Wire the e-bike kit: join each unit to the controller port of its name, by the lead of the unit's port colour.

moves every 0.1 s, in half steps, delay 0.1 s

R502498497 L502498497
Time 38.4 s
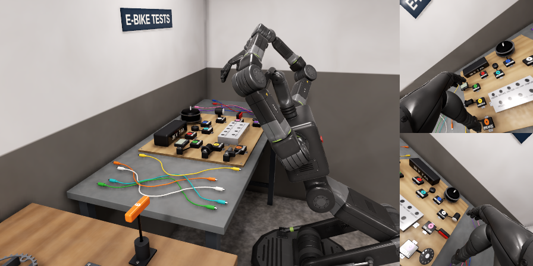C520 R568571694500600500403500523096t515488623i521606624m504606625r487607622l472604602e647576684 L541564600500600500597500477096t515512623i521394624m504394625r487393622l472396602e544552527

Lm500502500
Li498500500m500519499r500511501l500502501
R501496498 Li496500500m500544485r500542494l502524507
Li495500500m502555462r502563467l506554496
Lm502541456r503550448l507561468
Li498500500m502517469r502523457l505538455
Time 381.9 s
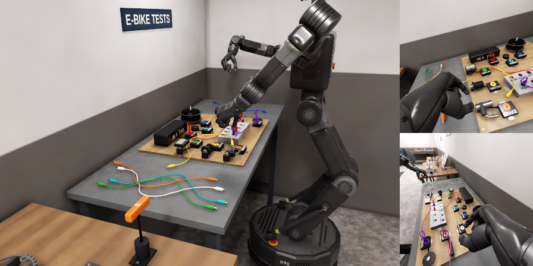C520 R549573711529582451414500449010t515529624i515565626m507543574r490540566l479539559e629554752 L533601540510590542597501475011t515471624i515435626m506456574r490460566l478461559e599500501

B478512516
hold
hold
hold
hold
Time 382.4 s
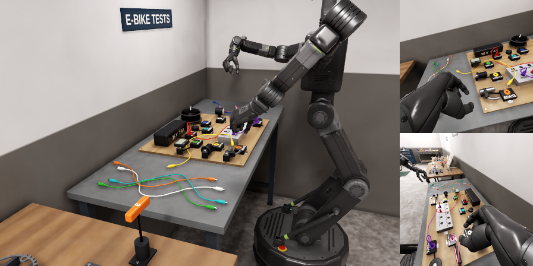C520 R548574707531582451415500447010t515529624i515565626m507543574r490540566l479539559e628554747 L537601535509591541598500478011t515471624i515435626m506456574r490460566l478461559e606500495

hold
hold
hold
hold
hold
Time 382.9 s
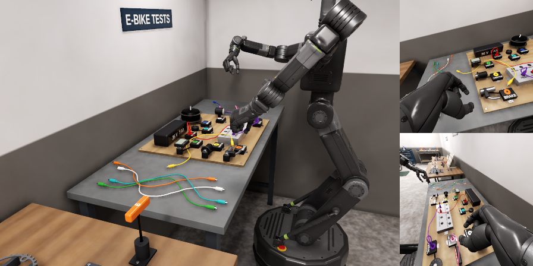C520 R549573705531582452415500447010t515529624i515565626m507543574r490540566l479539559e628554747 L538601533509591541598500478011t515471624i515435626m506456574r490460566l478461559e606501495

hold
hold
hold
hold
R517498525500506500500 L500508522494498501500
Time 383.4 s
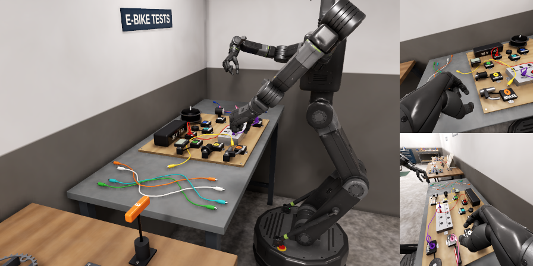C520 R549574705531582451415500447010t515529624i515565626m507543574r490540566l479539559e628554747 L538601533509591541598500478011t515471624i515435626m506456574r490460566l478461559e606500495

R532498554500514500500 L499516547486496503500
R549500586500522500500 L499526575479496503500
R560500603500526500500 L500532593473494504500
R565500613500528500500 L498540606470492507500
R565500613500530500500 L497546615467492507500
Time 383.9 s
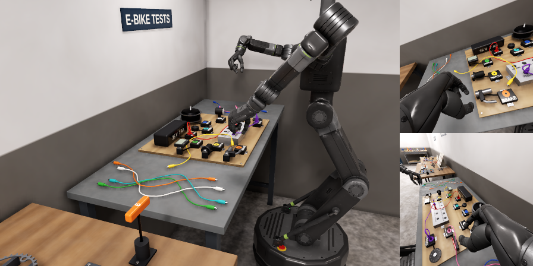C520 R560574724522582447407500463010t515529624i515565626m507543574r490540566l479539559e646552752 L537608550505597526598500482011t515471624i515435626m506456574r490460566l478461559e598507494

R562500604500528500500e585472512 L497544612467492507500
R556498598500526500500 L496544607466490504500
R548498581500522500500 L495542599468490506500
R538498563500516500500 L497540598469490504500e426722559
R525500542500512500500 L497538598470492502500e423698593
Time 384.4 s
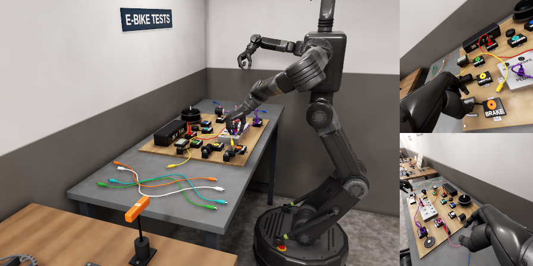C520 R573574746510582444402500482010t515529624i515565626m507543574r490540566l479539559e662546753 L537619575500600500599500489011t515471624i515435626m506456574r490460566l478461559e579551497

R512500522 L495536597470492502500e423664617
R503500509 L498534589473494502500e432624620
L499524568477496502500e451582599
L498514544484496502500
L500506519
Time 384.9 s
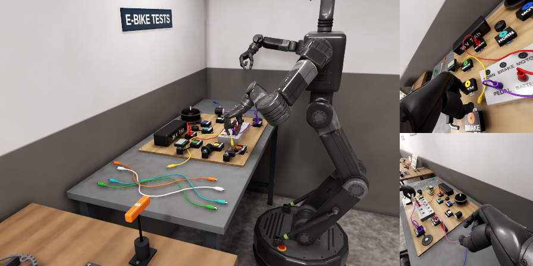C520 R574574749508582443401500485010t515529624i515565626m507543574r490540566l479539559e664546753 L536626593499598480600500494011t515471624i515435626m506456574r490460566l478461559e565578522

hold
L502500497
hold
R499498497
hold
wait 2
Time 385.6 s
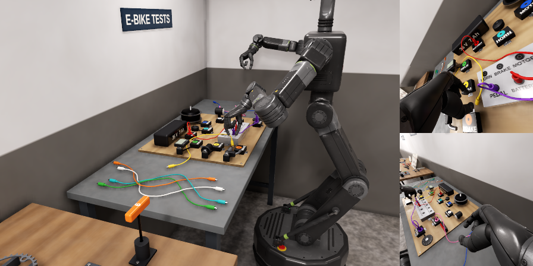C520 R574574749509582443401500485010t515529624i515565626m507543574r490540566l479539559e664546753 L536626594499598479600500495011t515471624i515435626m506456574r490460566l478461559e564579523

L499500494
R499498494 L497500493
L497500493
R499498494
hold
L501500498
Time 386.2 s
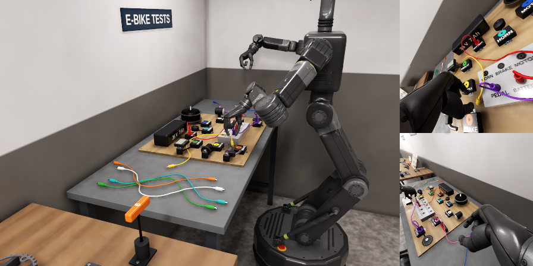C520 R574574749509582443401500485010t515529624i515565626m507543574r490540566l479539559e664546753 L536626593499598479600500495011t515471624i515435626m506456574r490460566l478461559e565579522

hold
L501510498
L500530496499500502500
L499546494498498503500
L500552493
L499544494498498503500
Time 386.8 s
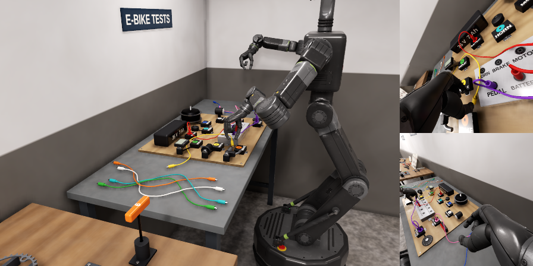C520 R574574749509582443401500485010t515529624i515565626m507543574r490540566l479539559e664546753 L536634593498598478600501496011t515471624i515435626m506456574r490460566l478461559e567581523

L500534496
L498518499
L501508498
hold
hold
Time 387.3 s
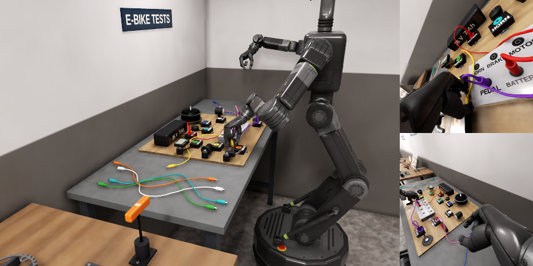C520 R574574749509582443401500485010t515529624i515565626m507543574r490540566l479539559e664546753 L536639592497597477600502496011t515471624i515435626m506456574r490460566l478461559e568583523

hold
Lt500497500i500503500
Lt500495500i500505500
Li500505500
Lt500496500i500505500
Lt500496500i501505500
Lt500496500i501506500
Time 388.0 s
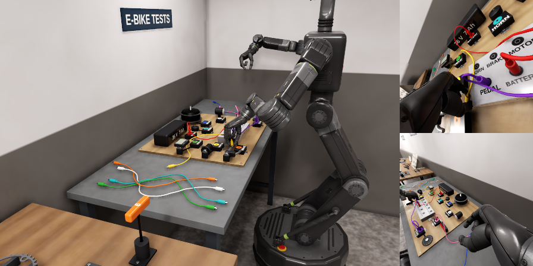C520 R574574749509582443401500485010t515529624i515565626m507543574r490540566l479539559e664546753 L536639592497597477600502496003t515466624i516441626m506456574r490460566l478461559e568583523

Lt500495498i501506498
Lt501487495i502514494m500500497r500499498l500499498
Lt502479491i503521490r500500497l501500497
Lt503477491i504522490m500500497l501499497
Li500521490m500500497r500500497l501499498
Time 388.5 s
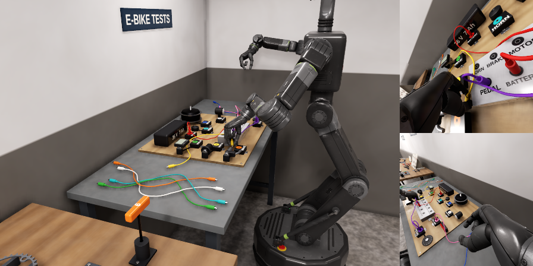C520 R574574749509582443401500485010t515529624i515565626m507543574r490540566l479539559e664546753 L536639592497597477600502496000t515458622i523451623m506456572r490460564l479461557e568583523

Lt504483493i498515492m500500497r500500497l500500498
Lt503506503i497494503m500500504r500500504l500501504
Lt504502503i499497503
hold
Lt502497501i500504500m500500501l500500501
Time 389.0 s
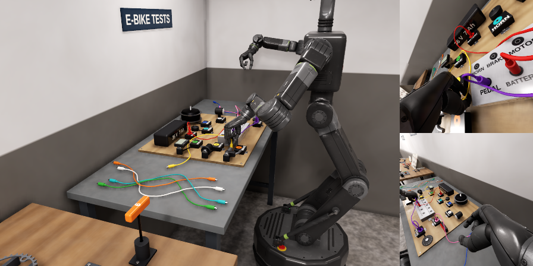C520 R574574749509582443401500485010t515529624i515565626m507543574r490540566l479539559e664546753 L536639592497597477600502496000t514460624i516447626m506456574r491460566l479461559e568583523

Lt501495500i501506498
Lt501494500
Lt501491497i501508497r500500499
Lt502482494i503515494m500500497r500500498l500500498
Lt501487495i502511496m500500498
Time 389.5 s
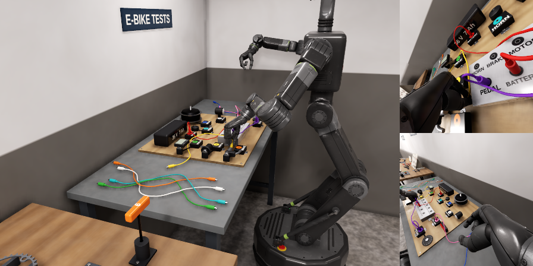C520 R574574749509582443401500485010t515529624i515565626m507543574r490540566l479539559e664546753 L536639592497597477600502496000t515460626i517451625m506456574r491460566l479461560e568583523

Lt501498498i500498500m500500499l500500499
Lt500509499i498487501m500500502r500500501l500500501
Lt500511499i497482501
Lt500511499i498484499
Lt500506500i499493500
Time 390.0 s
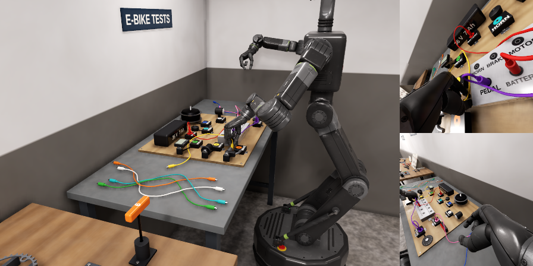C520 R574574749509582443401500485010t515529624i515565626m507543574r490540566l479539559e664546753 L536639592497597477600502496006t515468624i515439626m506456574r491460566l479461559e568583523

Lt500501500
hold
hold
hold
hold
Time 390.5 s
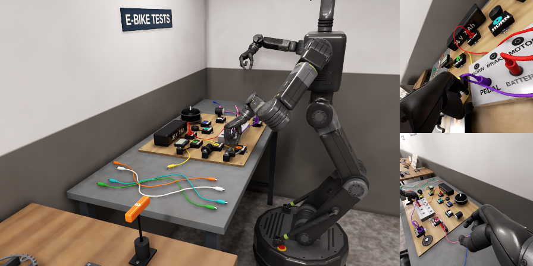C520 R574574749509582443401500485010t515529624i515565626m507543574r490540566l479539559e664546753 L536639592497597477600502496010t515471624i515435626m506456574r491460566l479461559e568583523

hold
hold
hold
L499484497
L499464497
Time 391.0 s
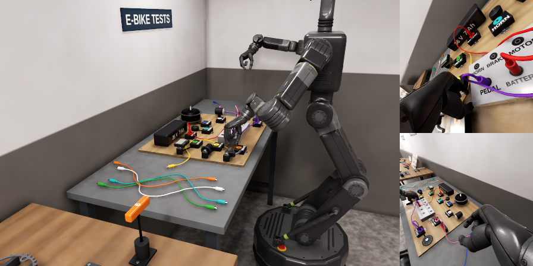C520 R574574749509582443401500485010t515529624i515565626m507543574r490540566l479539559e664546753 L536639592497597477600502496010t515471624i515435626m506456574r491460566l479461559e568583523

L498448499499500497500
L500444500500500496500
L500458500500500496500
hold
L499496497
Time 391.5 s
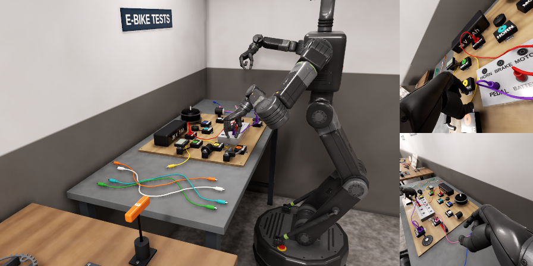C520 R574574749509582443401500485010t515529624i515565626m507543574r490540566l479539559e664546753 L536628592499597477600500496010t515471624i515435626m506456574r491460566l479461559e566580523

hold
hold
hold
hold
hold
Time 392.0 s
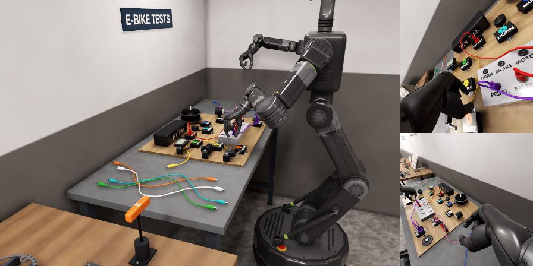C520 R574574749509582443401500485010t515529624i515565626m507543574r490540566l479539559e664546753 L536628592499597477600500496010t515471624i515435626m506456574r491460566l479461559e566580523

hold
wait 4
L501496498
L499480502
L500460504
L501436510
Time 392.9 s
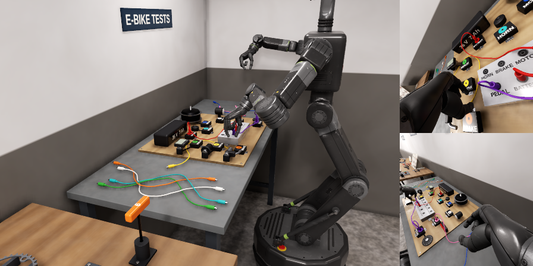C520 R574574749509582443401500485010t515529624i515565626m507543574r490540566l479539559e664546753 L535626592499597477600500496010t515471624i515435626m506456574r491460566l479461559e565580523

L501422513e471484519
L500410514e465480525
L500412512e456464524
L500424507e449440517
L500440504e450426508
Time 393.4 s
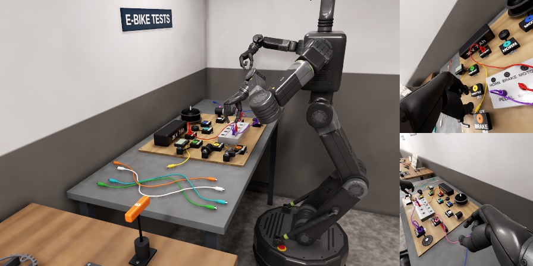C520 R574574749509582443401500485010t515529624i515565626m507543574r490540566l479539559e664546753 L536607596499597477600500496010t515471624i515435626m506456574r491460566l479461559e556573528

L500466500e469448504
Le487476501
hold
hold
B500501500
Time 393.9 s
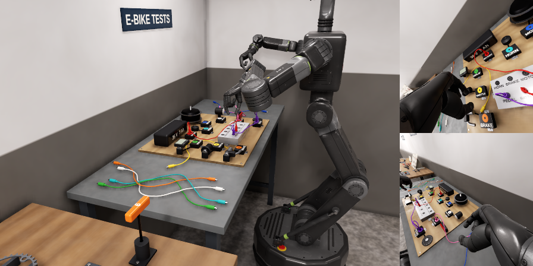C520 R574574749509582443401500485010t515529624i515565626m507543574r490540566l479539559e664546753 L536601596499597477600500496010t515471624i515435626m506456574r491460566l479461559e552566528

B500509500
B500523501
B499539501
B499550501
B499556501
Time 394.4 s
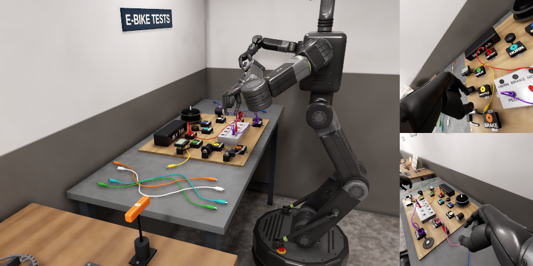C520 R570574740509582443401500485010t515529624i515565626m507543574r490540566l479539559e659545741 L532601587499597477600500496010t515471624i515435626m506456574r491460566l479461559e548565514

B499556501
B499549501
B499536501
B499519501
hold
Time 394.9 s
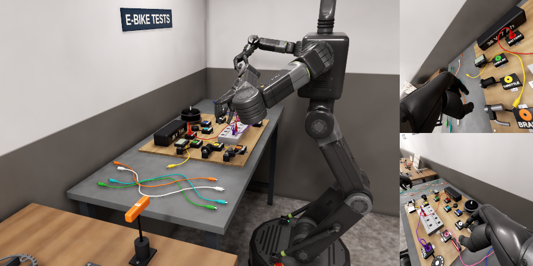C520 R560573713509582444401500484010t515529624i515565626m507543574r490540566l479539559e651546720 L523602561500597478600500497010t515471624i515435626m506456574r491460566l479461559e540566495

hold
hold
hold
hold
hold
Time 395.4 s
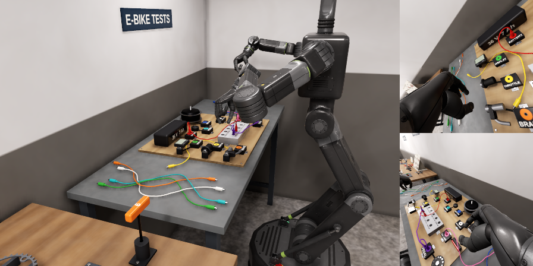C520 R561574716509582443401500484010t515529624i515565626m507543574r490540566l479539559e651546720 L524601563499597477600500496010t515471624i515435626m506456574r491460566l479461559e540566494

hold
hold
hold
hold
hold
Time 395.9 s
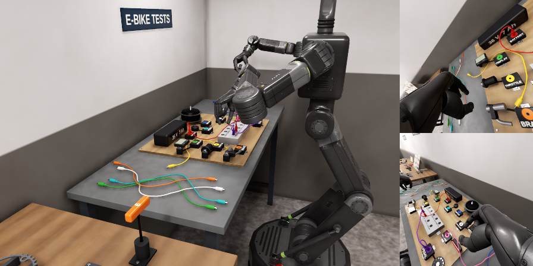C520 R561574715509582443401500484010t515529624i515565626m507543574r490540566l479539559e651546720 L524601562499597477600500497010t515471624i515435626m506456574r491460566l479461559e540566494

L482512491497512501500
L461524487494524501500
L441540481490536501500
L428548480489544502500
L415558474488552504500
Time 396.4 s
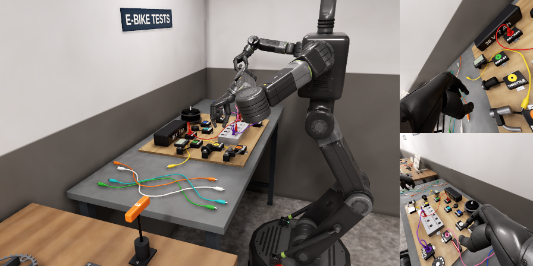C520 R561574715509582443401500484010t515529624i515565626m507543574r490540566l479539559e651546720 L516606560495596473598500480010t515471624i515435626m506456574r491460566l479461559e544563488

L405562470486558507500
L401564469486562507500
L399562468486564510500
L397560467488564511500
L399560468490562512500
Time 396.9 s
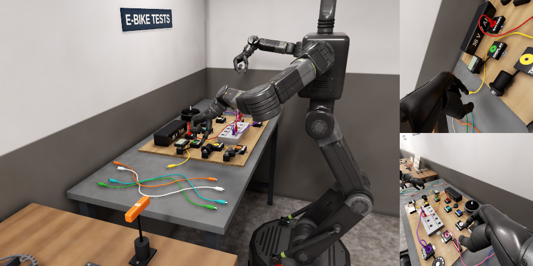C520 R561574715509582443401500484010t515529624i515565626m507543574r490540566l479539559e651546720 L492621554475592468577499436010t515471624i515435626m506456574r491460566l479461559e549559480

L407552471492556512500e494490501
L415542474494550513500e487488509
L433528478498538511500
L453518484497528508500
L477510492500514504500
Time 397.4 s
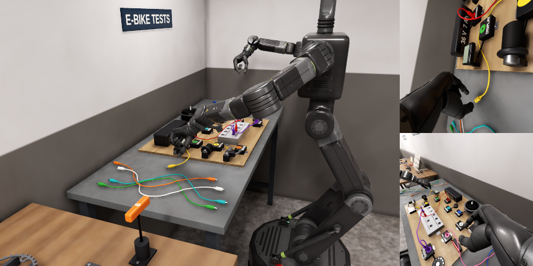C520 R561574715509582443401500484010t515529624i515565626m507543574r490540566l479539559e651545720 L471632548456587477546500411010t515471624i515435626m506456574r491460566l479461559e546557482

L492502497
hold
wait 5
L503498499
hold
hold
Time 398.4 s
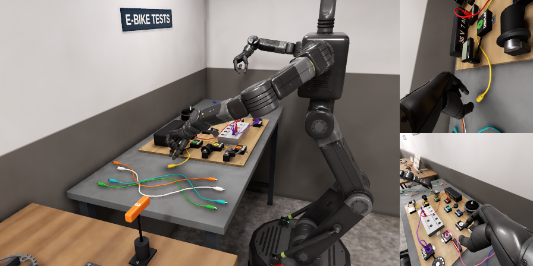C520 R561574715509582443401500484010t515529624i515565626m507543574r490540566l479539559e651545720 L469633547454586479542500409010t515471624i515435626m506456574r491460566l479461559e546557482

hold
L504518500495502516500
L506538502488502530500
L509554504485500538500
L506548502487498539500
L504538500492500528500
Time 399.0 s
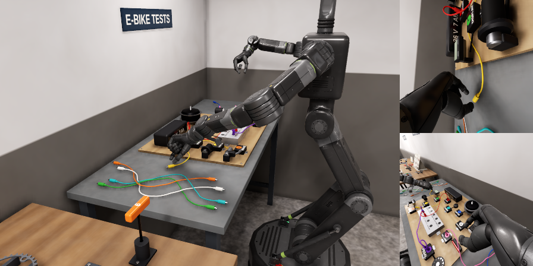C520 R561574715509582443401500484010t515529624i515565626m507543574r490540566l479539559e651545720 L469640548439575473542501409010t515471624i515435626m506456574r491460566l479461559e551570483

L503524499
L498508499
hold
hold
Lt501497500i501504499
Lt501495500i501507499
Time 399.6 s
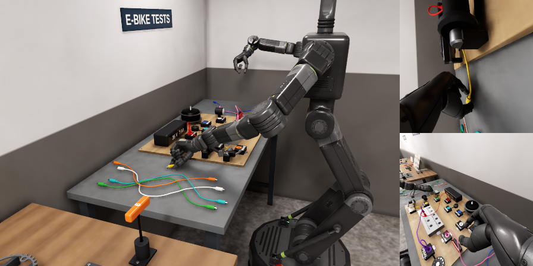C520 R561574715509582443401500484010t515529624i515565626m507543574r490540566l479539559e651545720 L469644548433568471541502409010t514471624i515436626m506456574r491460566l479461559e553574484

Li501506500
Lt501496500
Lt500496500i500504500
Lt500501500i500504500
Lt502490497i502512496m500500499r499500499l500500499
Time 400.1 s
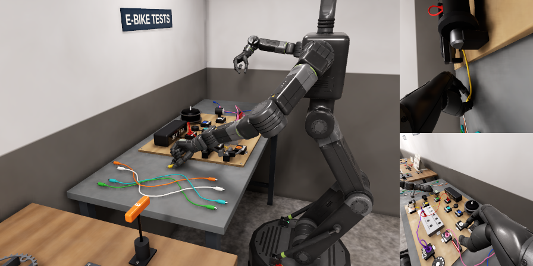C520 R561574715509582443401500484010t515529624i515565626m507543574r490540566l479539559e651545720 L469644548433568471541502409003t514466625i516441626m506456574r491460566l479461559e553574484

Lt503479492i504521491m500500497r500500497l501500498
Lt503476491i504522490r500500497l501499497
Lt503475489i504523488m500500497r500500497
Lt504473488i504526487m500500497r500500497l501500498
Lt504472487i504527485m500500497r500500497l500500498
